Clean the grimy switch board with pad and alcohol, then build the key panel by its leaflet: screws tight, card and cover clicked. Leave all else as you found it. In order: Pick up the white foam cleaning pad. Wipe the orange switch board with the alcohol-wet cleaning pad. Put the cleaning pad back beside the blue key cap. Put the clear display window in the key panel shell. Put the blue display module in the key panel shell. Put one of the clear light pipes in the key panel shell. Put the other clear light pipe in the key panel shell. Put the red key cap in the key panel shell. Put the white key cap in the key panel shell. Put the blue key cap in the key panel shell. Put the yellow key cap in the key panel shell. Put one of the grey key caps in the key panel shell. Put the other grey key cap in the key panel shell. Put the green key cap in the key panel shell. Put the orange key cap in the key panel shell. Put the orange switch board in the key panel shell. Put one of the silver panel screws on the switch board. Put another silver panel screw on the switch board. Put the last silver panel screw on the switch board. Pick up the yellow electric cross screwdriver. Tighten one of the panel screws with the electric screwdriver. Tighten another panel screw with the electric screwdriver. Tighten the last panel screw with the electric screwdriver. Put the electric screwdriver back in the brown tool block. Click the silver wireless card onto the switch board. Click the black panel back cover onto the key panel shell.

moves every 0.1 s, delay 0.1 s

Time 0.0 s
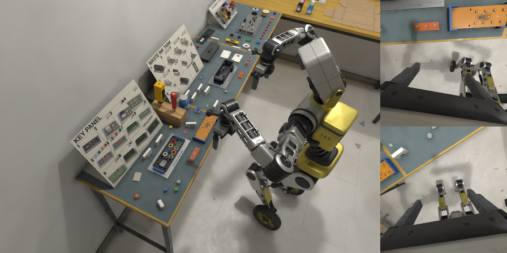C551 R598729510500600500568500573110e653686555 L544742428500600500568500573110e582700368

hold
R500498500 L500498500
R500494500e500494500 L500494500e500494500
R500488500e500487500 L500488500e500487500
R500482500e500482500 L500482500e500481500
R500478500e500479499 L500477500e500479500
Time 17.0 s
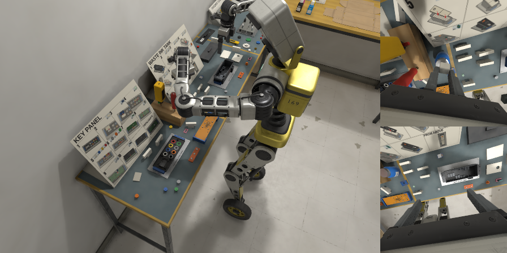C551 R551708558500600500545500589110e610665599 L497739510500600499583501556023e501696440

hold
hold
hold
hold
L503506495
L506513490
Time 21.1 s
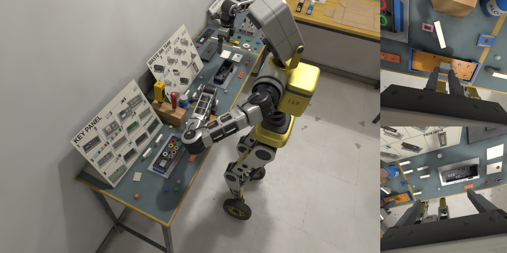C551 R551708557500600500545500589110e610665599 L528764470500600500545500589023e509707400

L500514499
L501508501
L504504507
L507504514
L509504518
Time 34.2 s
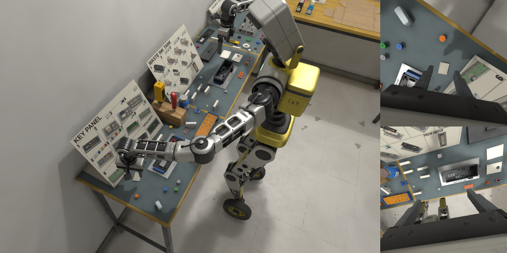C551 R551708557500600500545500589110e610665599 L444758392500600500401500515049e515694383

L500500500500500500500
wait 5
L501501499
hold
L500500500
hold
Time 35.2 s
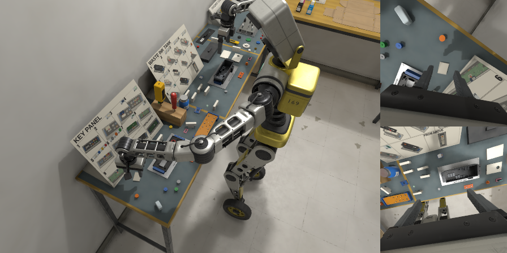C551 R551708557500600500545500589110e610665599 L444758392500600500401500515049e515694383

hold
L500504506
L500510512
L500520514
L501527513500499500500
L501528508
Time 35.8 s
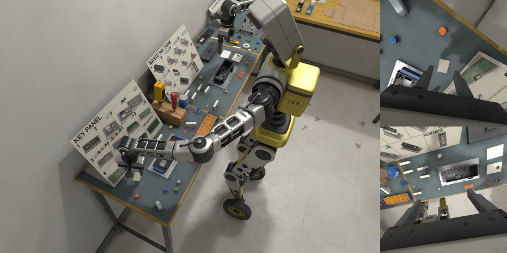C551 R551708557500600500545500589110e610665599 L445766397500600500401500514049e514697386

L500525502
L500519500
L500512500
L500506500
hold
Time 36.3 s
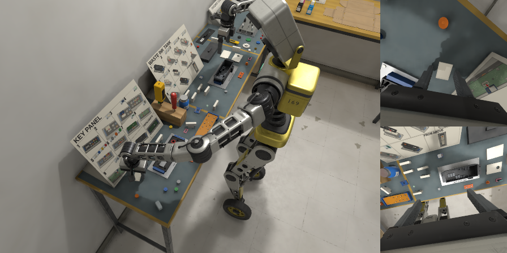C551 R551708557500600500545500589110e610665599 L445775398500600500401500514049e514701388

L500500500
L500500499500500500493
hold
L500500500500500500493
hold
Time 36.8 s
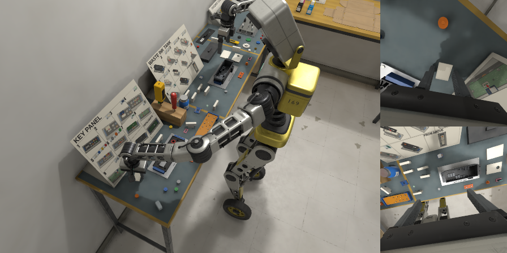C551 R551708557500600500545500589110e610665599 L445775398500600500401500514035e513701388

L500500500500500500493
hold
L500500500500500500493
hold
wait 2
L500493500
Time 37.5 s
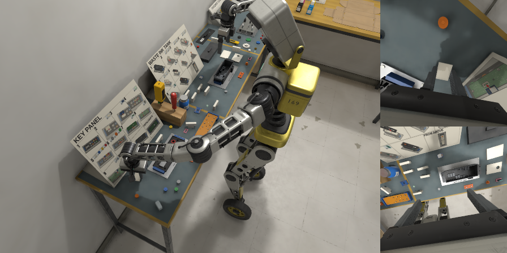C551 R551708557500600500545500589110e610665599 L445775398500600500401500514031e513701388

L500485500
L501475501
L505469503500501500500
L517473510500506500500
L531481517500510500500
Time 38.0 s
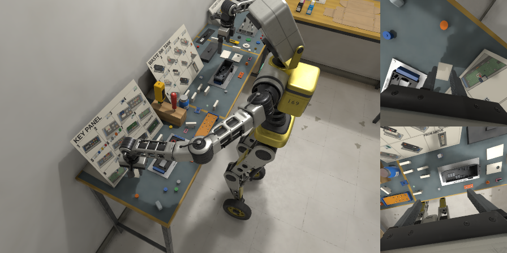C551 R551708557500600500545500589110e610665599 L446765399500600500401500515031e515697384

L542489523500513500500
L546494526501515499500
L542496525501514499500
L535497521500511499500
L525498515500508499500
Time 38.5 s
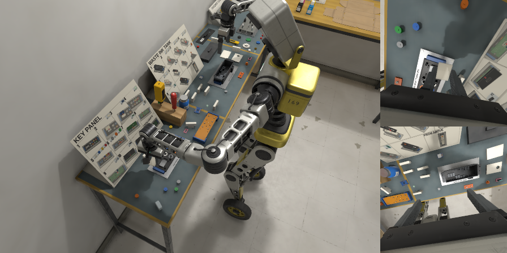C551 R551708557500600500545500589110e610665599 L466759410499600500407499537031e526691371

L516500509501505499500
L507501504
hold
L500500500
hold
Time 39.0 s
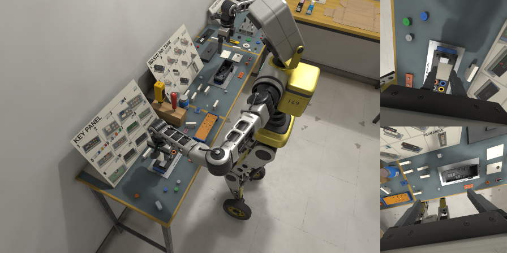C551 R551708557500600500545500589110e610665599 L474758414500600501411500545031e529690369

hold
L500505500
L500512500
L501520501499500500500
L501524501
L500522501
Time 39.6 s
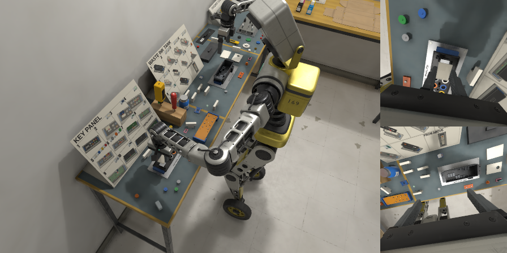C551 R551708557500600500545500589110e610665599 L474766415500600500411500545031e528692370

L500517500e496501503
L500511500
L499507500
L500505500
hold
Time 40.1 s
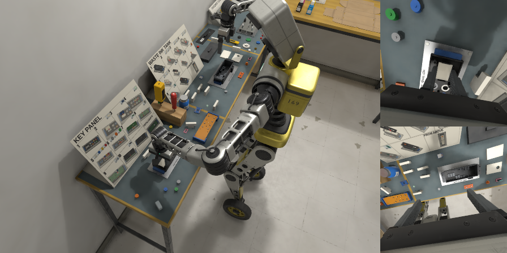C551 R552708557500600500545500589110e610665599 L474771415500600500411500545031e527693371

hold
L500502500500501500510
L500502500500501500504
hold
hold
L500501500
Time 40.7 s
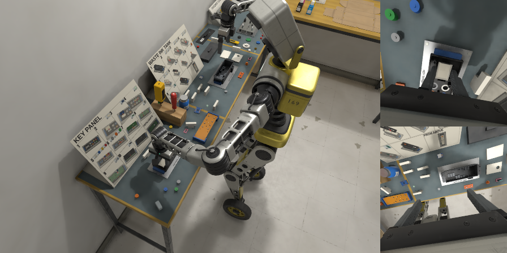C551 R552708557500600500545500589110e610665599 L474771415500600500411500546035e527693371

L500497500
L500490500
L500479500
L500470500
L500467500
L500467500500500499514
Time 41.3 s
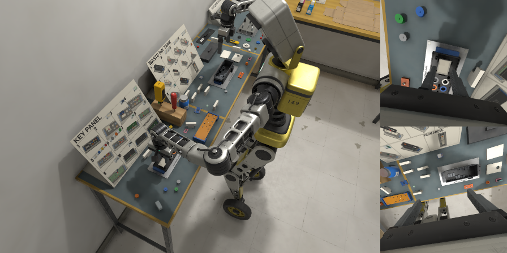C551 R551708557500600500545500589110e610665599 L474761415499600500411500546035e528690370

L500475500
L500485500
L500493500
hold
hold
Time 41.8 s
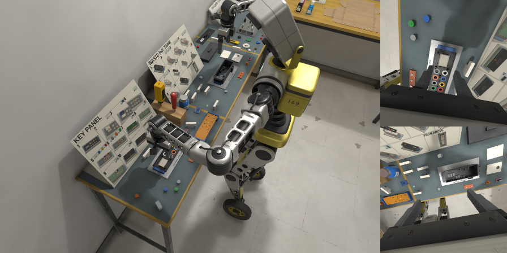C551 R551708557500600500545500589110e610665599 L474751415500600500411500546049e529689369

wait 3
B497500497
B491500488
B481500476
B472501463
R503499500 L501499500 B463502452
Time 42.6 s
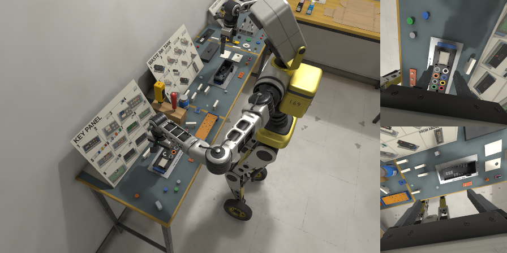C551 R558708558500600500548500588110e618665597 L475752418501600500413501549049e529689370

L500500501 B456502442
B450503434
R501500500 B446503429
B444504426
L500500500 B444504425
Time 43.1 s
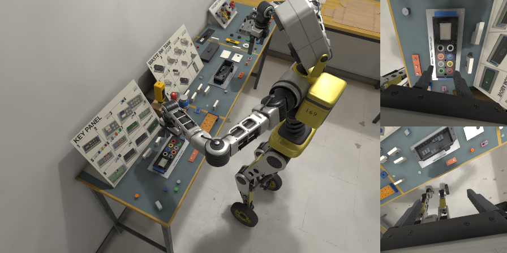C551 R605708553500600500568500573110e678665572 L489752439501600500428501569049e529689380

R500500500 B445504426
B447504430
B451503435
B458502443
L499500500 B465502453
